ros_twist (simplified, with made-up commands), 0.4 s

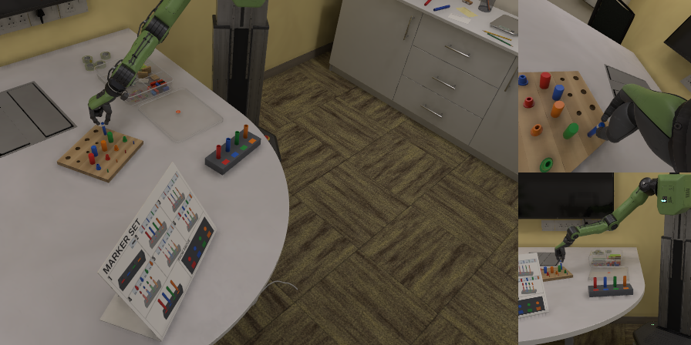R 481 -589 82, 0 0 -100, 8 -100 0, 5, tips 16 33 125, 16 63 126, 6 43 74, -10 40 66. Base. Camera 1941 -255 1247, -70 15 -70, 12 99 8

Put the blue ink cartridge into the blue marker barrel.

twist: {linear: {x: 0.000, y: 0.001, z: -0.004}, angular: {x: 0.00, y: 0.00, z: 0.00}}
gripper: {position: 0.000}
thumb: {thumb_x: -0.002, thumb_y: 0.008, thumb_z: -0.002}
index: {index_x: 0.000, index_y: -0.009, index_z: -0.002}
middle: {middle_x: 0.000, middle_y: 0.000, middle_z: 0.000}
ring: {ring_x: 0.000, ring_y: 0.000, ring_z: 0.000}
cmd_vel: {linear: {x: 0.000, y: 0.000}, angular: {z: 0.000}}
